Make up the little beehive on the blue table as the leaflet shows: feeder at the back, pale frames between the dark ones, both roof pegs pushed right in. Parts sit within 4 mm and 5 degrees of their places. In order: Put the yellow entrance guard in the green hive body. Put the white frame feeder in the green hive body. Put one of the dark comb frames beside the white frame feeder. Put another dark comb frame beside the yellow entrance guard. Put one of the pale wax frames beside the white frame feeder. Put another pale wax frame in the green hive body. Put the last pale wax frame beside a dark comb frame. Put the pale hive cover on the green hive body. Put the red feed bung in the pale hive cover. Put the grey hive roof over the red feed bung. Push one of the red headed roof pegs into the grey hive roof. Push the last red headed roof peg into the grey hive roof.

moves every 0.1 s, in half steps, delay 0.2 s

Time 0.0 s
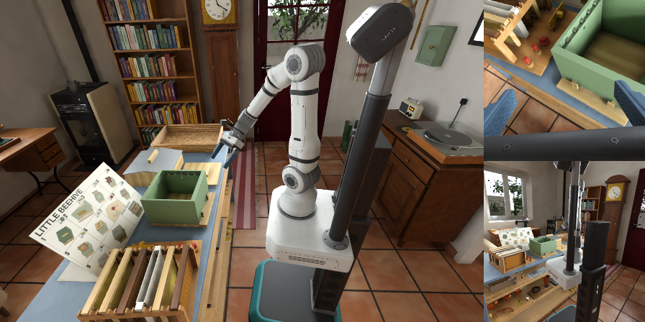C533 R469636456442567454446510583110e545531433

hold
R499490501
R494476505500502500500
R484456515501506504500
R469438529501512507500
R452426548501518513500
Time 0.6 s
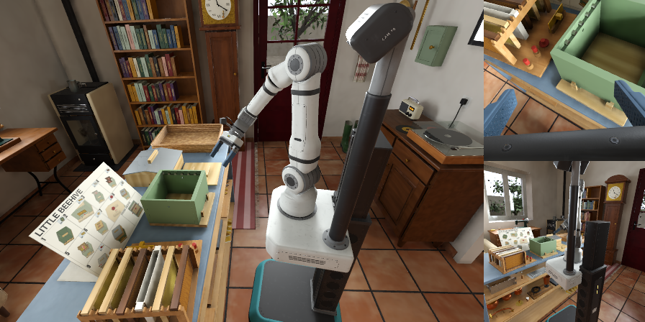C533 R467632457441567455447510584110e547531430

R439424563502524514500
R433436569504526516500
R436454563504526516500
R450482549504520513500
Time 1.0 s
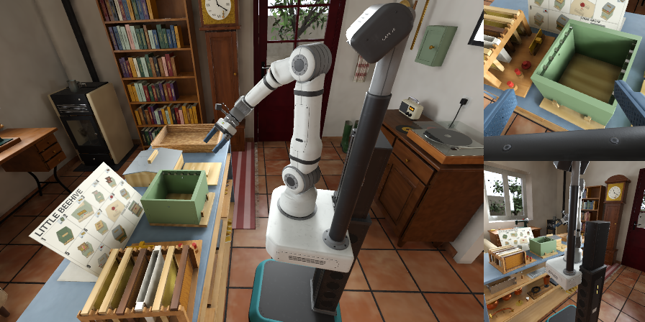C533 R456617469429562466459504591110e548531429

R468506533503512509500
R485516517501506504500
hold
R500502500
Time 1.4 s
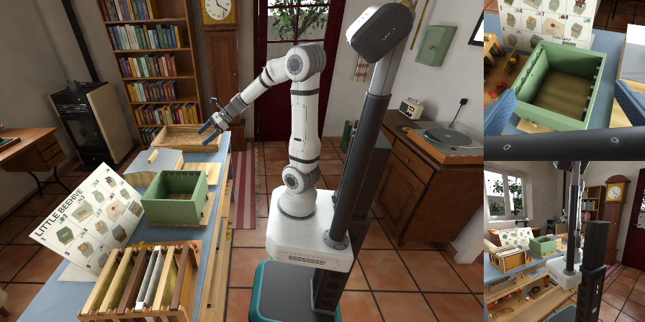C533 R449616476423558474468500595110e545531433

hold
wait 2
B500500496
B500500490
B500500481
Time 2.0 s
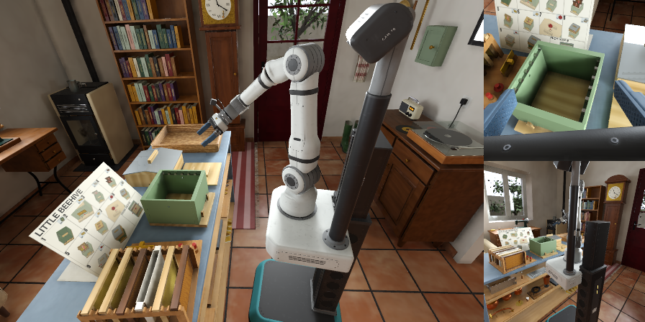C533 R449617476422557474469500595110e545531433

B500500471
R501500501 B499500461
B499500453
R501500501 B499500443
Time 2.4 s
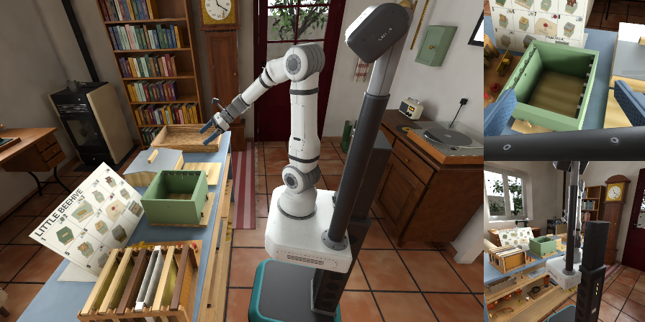C533 R451617481421558478473500596110e545531434

B499499434
R501500501500502500500 B499499424
B500499415
B500499407
